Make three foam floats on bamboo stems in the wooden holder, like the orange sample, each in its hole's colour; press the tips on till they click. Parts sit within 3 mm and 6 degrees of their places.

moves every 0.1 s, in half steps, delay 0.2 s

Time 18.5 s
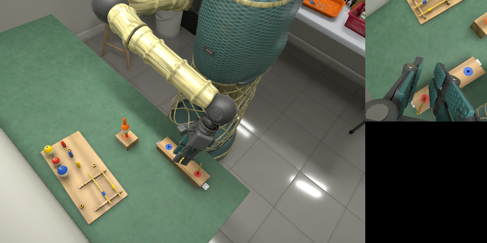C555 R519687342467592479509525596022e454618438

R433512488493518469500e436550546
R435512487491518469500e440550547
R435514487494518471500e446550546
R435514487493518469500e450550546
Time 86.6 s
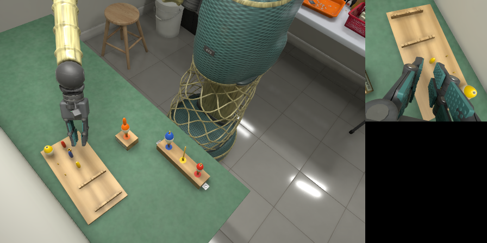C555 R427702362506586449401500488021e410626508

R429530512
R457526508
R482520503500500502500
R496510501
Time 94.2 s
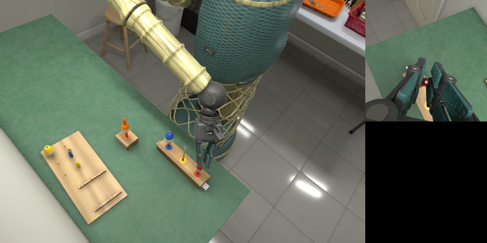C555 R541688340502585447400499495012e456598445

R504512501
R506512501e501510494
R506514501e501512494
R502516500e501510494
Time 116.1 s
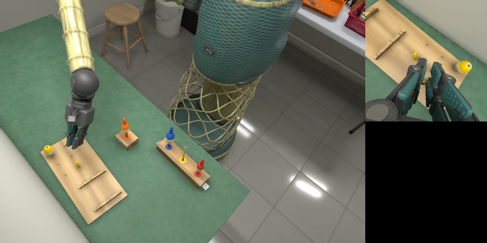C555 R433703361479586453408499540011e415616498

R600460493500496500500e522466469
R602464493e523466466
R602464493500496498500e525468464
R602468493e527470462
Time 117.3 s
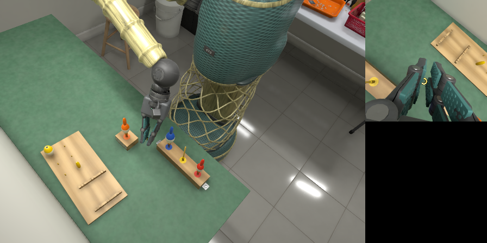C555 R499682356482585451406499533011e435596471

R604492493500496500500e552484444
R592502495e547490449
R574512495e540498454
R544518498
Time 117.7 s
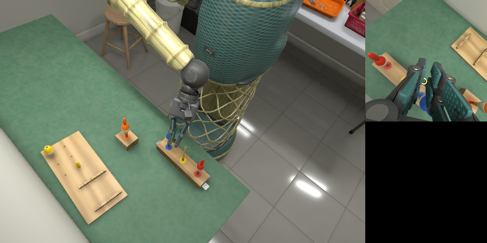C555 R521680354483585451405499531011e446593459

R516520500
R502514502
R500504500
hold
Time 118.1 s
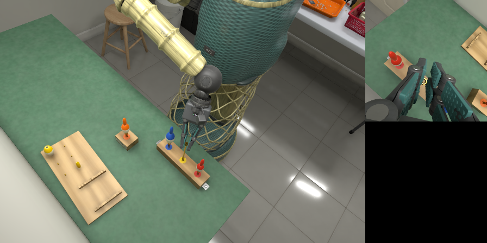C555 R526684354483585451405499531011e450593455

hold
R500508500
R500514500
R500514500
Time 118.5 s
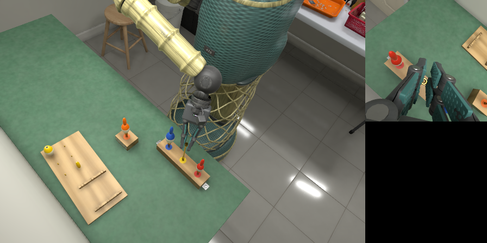C555 R527685354483585451405499531011e450594454

R500512502
R500512502
R500512500
R500514500e495514495
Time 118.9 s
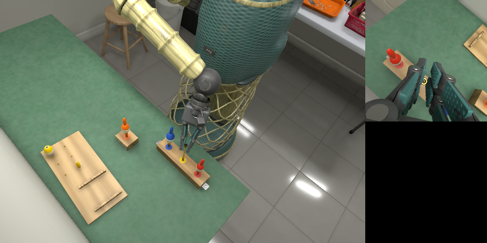C555 R527687354483585451405499531011e450595454

R500520500
R500532500
R502542500
R502554500e499532482
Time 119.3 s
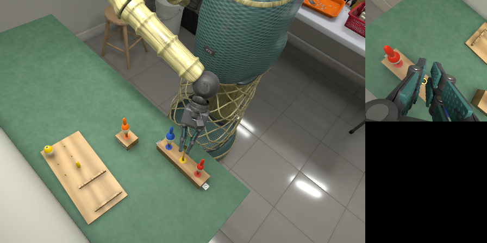C555 R526692354483586451405499531011e450598452

R502560500e497538480
R500558500e497534482
R500546500e500526486
R500530500
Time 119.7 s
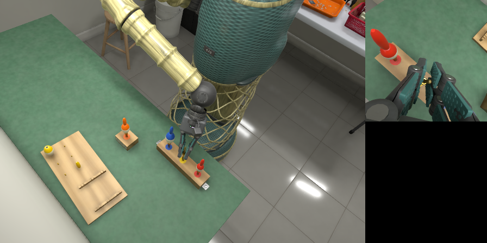C555 R527704354484586451405500531011e449605448

R500516500
hold
hold
R498500500
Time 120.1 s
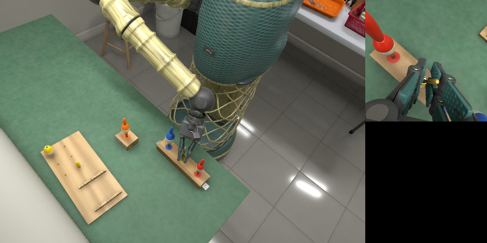C555 R527709354484585451405500531011e450607446

hold
R498500500500500500514
hold
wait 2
R502496500
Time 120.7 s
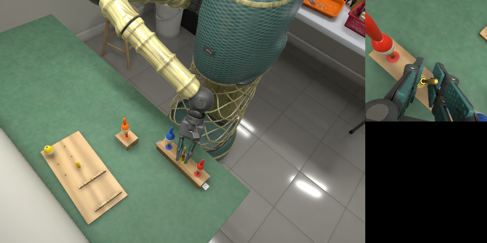C555 R527709354484585451405500531025e449607447

R502486500
R500470500
R500442500e499468518
R500418500e498456527
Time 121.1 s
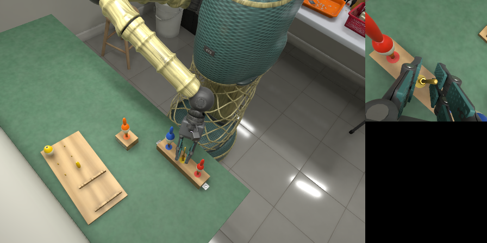C555 R527707354484585451405500531025e450605448

R500406502e500450530
R498408500e501452532
R482424499e491464536
R458444500e480478539
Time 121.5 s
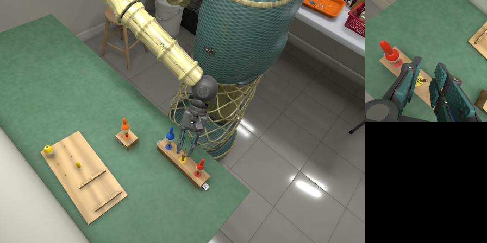C555 R527689354484585451405500531025e450595454

R427466501500504500500e465492548
R405484502500508500500e455504553
R395498501500508500500e453512553
R393506500500508500518e455514551
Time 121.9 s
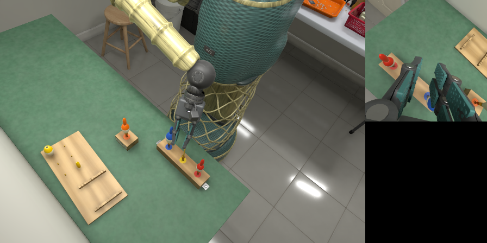C555 R515679354483586451406500533025e443593464

R393510500500508502500e458518547
R395512501498508502500e460520546
R395514501498510500500e462520546
R393516502500510500500e466522541
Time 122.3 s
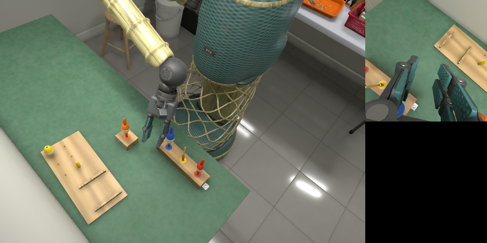C555 R492680354480586452408499538043e433597475

R393518502500510502500e467524539
R395522501500508502500e471524537
R397522501500508500500e473524536
R397522501498510500500e475524534
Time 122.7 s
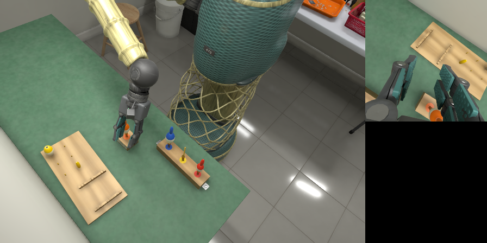C555 R469684355476585454411499545043e426602483

R395522501498510502500e476526530
R395524501500508502500e478526528
R397526501500508500500e481526523
R397526501498510500500e483526521
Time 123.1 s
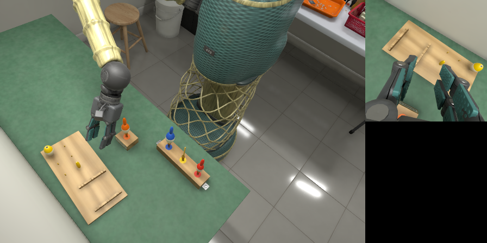C555 R446689355473585455414499550043e421608490

R399526501498510502500e484528516
R399528501500508502500e486528514
R399532501500508500500e486530514
R401534502498508500500e487530510
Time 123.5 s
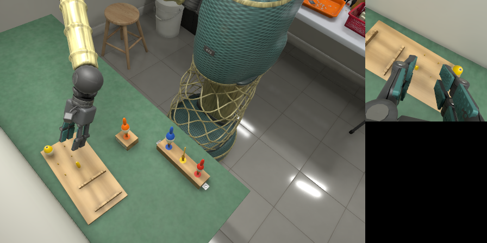C555 R424695356470585457417499556043e417614494

R411532501498506502500e489528508
R429530500500504502500e492526503
R458526500
R482520501
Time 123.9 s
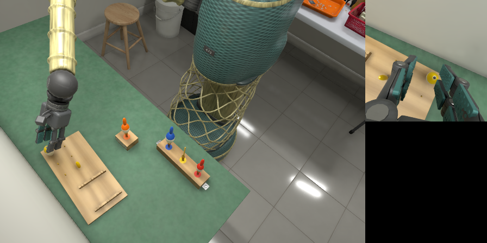C555 R404702356468585458420499560043e415620495

R498512500
hold
hold
hold
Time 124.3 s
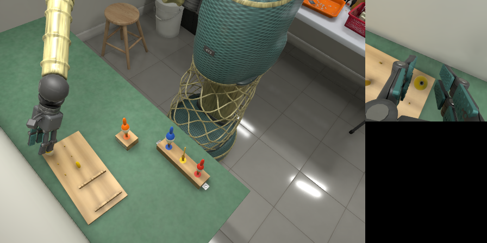C555 R400706357468585458420499560043e415622495

R500514500
R500530500498502500500
R500544500e495526495
R500544500
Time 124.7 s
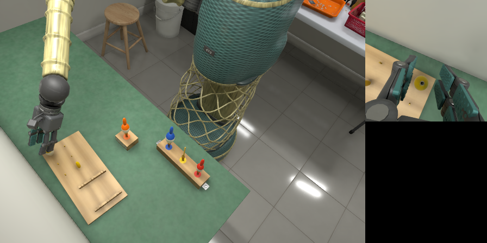C555 R400708357467585458420499560043e414623494

R500538502
R502524500
R502510500
R500504500
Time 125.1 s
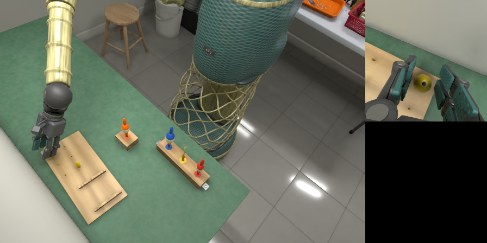C555 R399717357467585458421499561043e414627493

hold
R500500500500500500484
hold
hold
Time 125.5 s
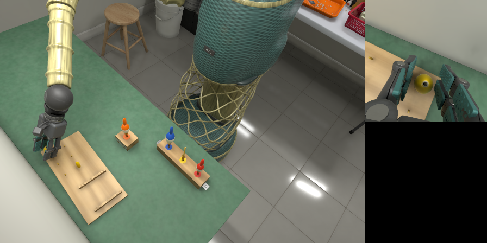C555 R399718357467584458421499561043e414627493

hold
R502500500500500500495
hold
hold
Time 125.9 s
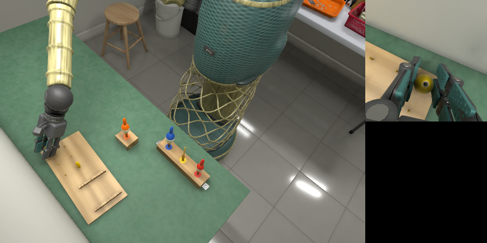C555 R399718357467584458420499561030e414627493

R500500500
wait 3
R500486500
R504470499
R518448499e503476508
R536434499500498500500e505468507
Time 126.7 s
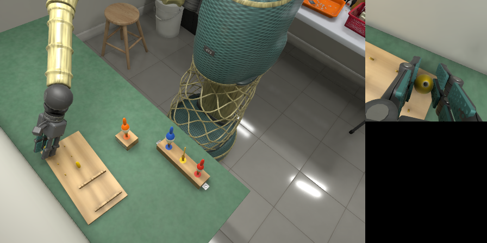C555 R399715357467584458421500561029e414625494

R564434499e508462503
R587442497502496498500e512460496
R599454498502496498500e513464492
R601458497500496498500e514466488
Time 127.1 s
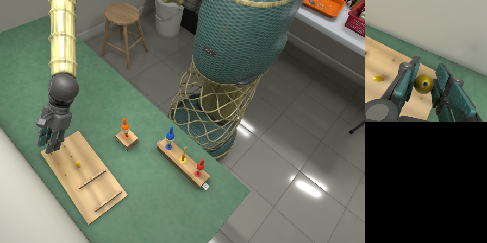C555 R412702356468585457419500559029e416618495

R603462499500494500500e516468484
R605464497500494500500e517468481
R607470497502496498500e521470475
R607472496502496498500e520474473
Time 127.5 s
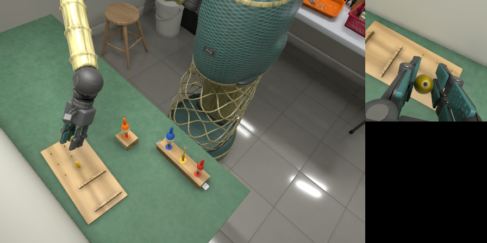C555 R434694356470584456417500556029e419611492

R607472496500494498500
R607474496500494498500
R607474498500496498500e527472466
R607474498500496498500e527476466
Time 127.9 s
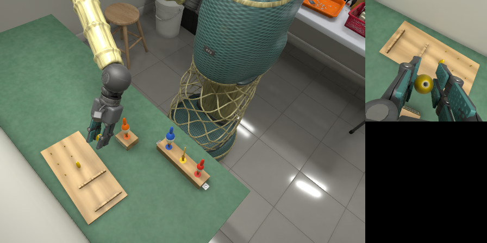C555 R457688355473585455415501553029e424604485

R607478496500494498500e530478459
R607480496502494498500e534476457
R609480496e538476454
R609480498500496498500e540478454
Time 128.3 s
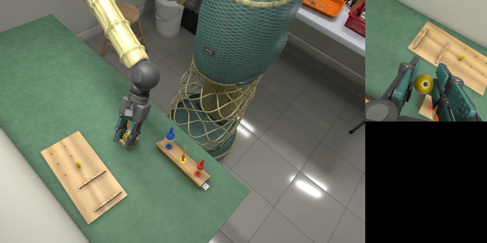C555 R480683354475585454414502551029e431599477

R609482498500494498500e542478453
R609484498500494498500e545480451
R607486496500494498500e547482451
R605490497e549484450
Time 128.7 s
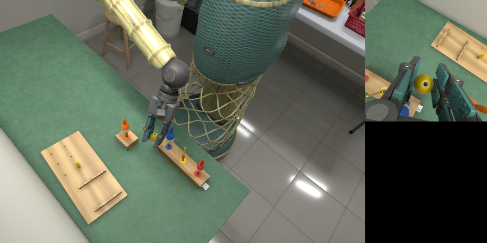C555 R503679354478585453412503548029e440594466

R591494499500496500500e546488455
R573500499e539494462
R544508500
R520514499500500498500
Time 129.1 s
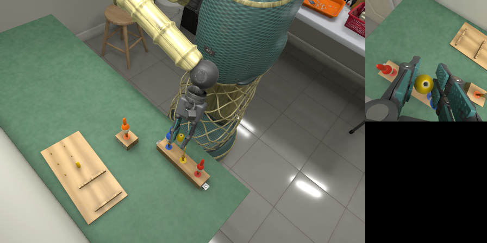C555 R523677353479585452411503545029e450591456

R506510499
hold
hold
R498510500
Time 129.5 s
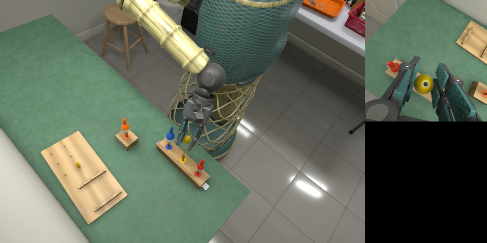C555 R526679353479585452411504545029e452591454

R496518501
R496518501
R498512500
R500510500
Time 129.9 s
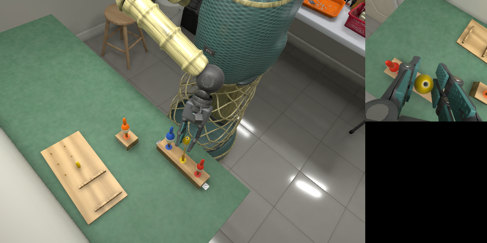C555 R525682353479585452411504545029e451593454

R502510500
R502512500
R500516500e499512492
R500526500e497518490
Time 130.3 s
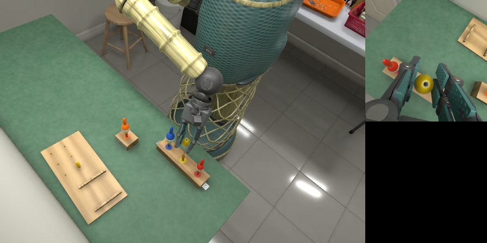C555 R525685353479585452411504545029e451593453

R500538500e498522486
R502548500e500526484
R502550502e500526484
R502546502e500526484
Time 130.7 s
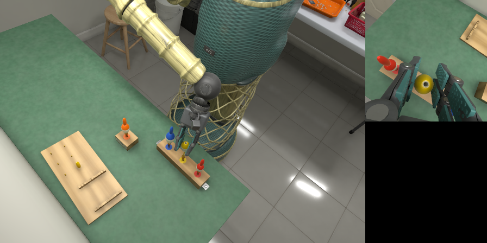C555 R525692353479585452411504545029e451598450

R500540502
R500528500
R502514500
hold
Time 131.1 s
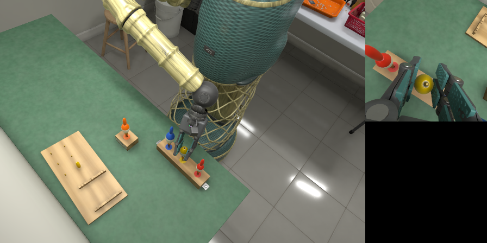C555 R525701353479585452411504545029e451602448

hold
R500500500
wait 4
R498500502
hold
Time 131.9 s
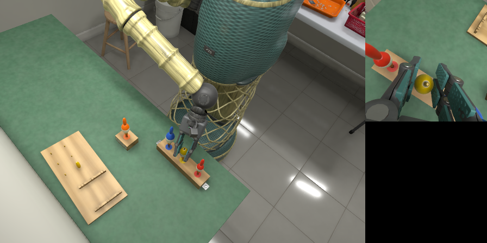C555 R526701353479585452411504545029e451603447

hold
hold
R500500500500500500514
hold
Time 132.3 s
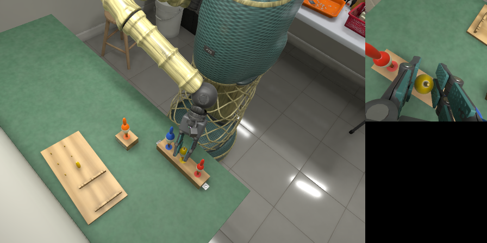C555 R525701353480585452411504545029e451603448

hold
hold
R502494500
R502482500
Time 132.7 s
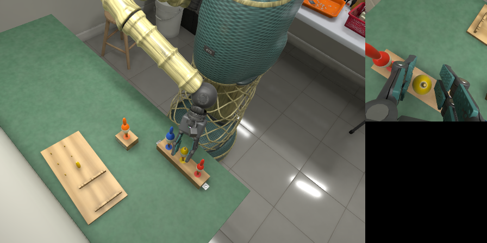C555 R525701353480585452411504545043e451603448

R500458500e504478512
R498432500e499466522
R484420498e493462533
R461424498500500502500e482468543
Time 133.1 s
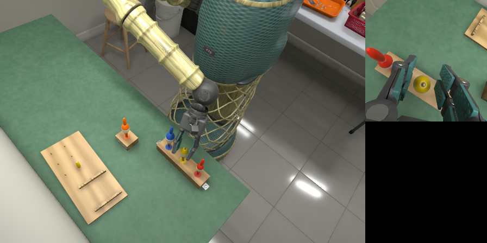C555 R525693353480585452411504545043e451598451

R434442493e471480549
R412464491502502502500e459494551
R400484490502502500481e455506549
R398500493500502500500e454516547
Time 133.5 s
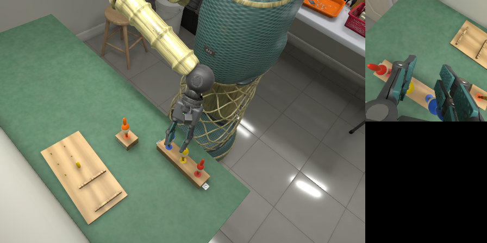C555 R512680352478585452411503546043e445593461

R398508491e458520545
R400514490500500502500e461522540
R400518490e465524535
R400522490500502502500e466528531
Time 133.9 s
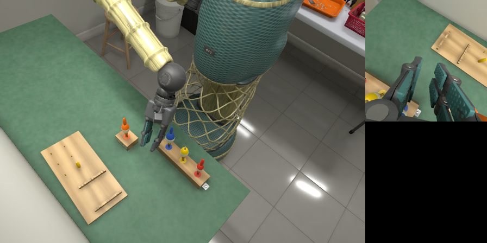C555 R490681350478586453411503546024e435597470

R402526492e468528531
R402530492500502502500e470530529
R404532492e473532524
R404532492500502502500e477528522
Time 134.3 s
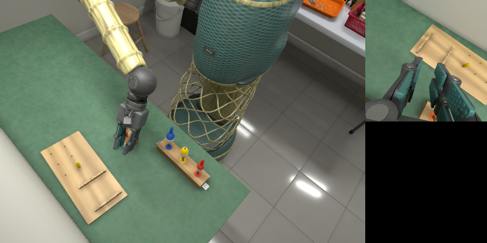C555 R469687349477586454412502547024e428604477

R404536492e477532520
R408540491498502502500e478536515
R408544491e480536515
R410548493501500504500e483536511
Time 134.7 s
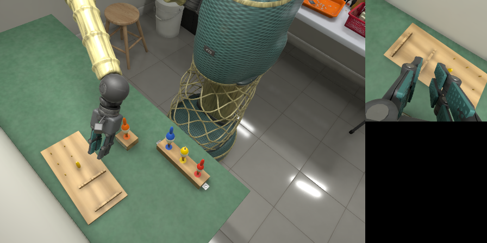C555 R448695347476585454412501548024e423611481

R422548493e487534506
R439548495500502502500e488536502
R459542496
R482532499
